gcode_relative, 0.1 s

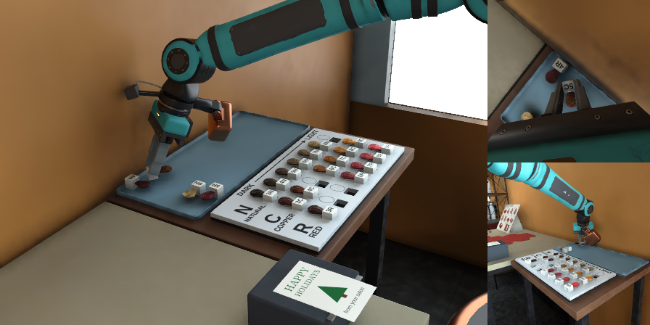R 896 -15 37, 34 22 -91, 54 -84 0, 21. Base. Camera 477 972 589, 20 -86 -46, -98 -21 -3

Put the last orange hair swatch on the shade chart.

G91 G1 X-9.7 Y-0.8 Z9.3 A0.0 B0.0 C3.6 S11.0
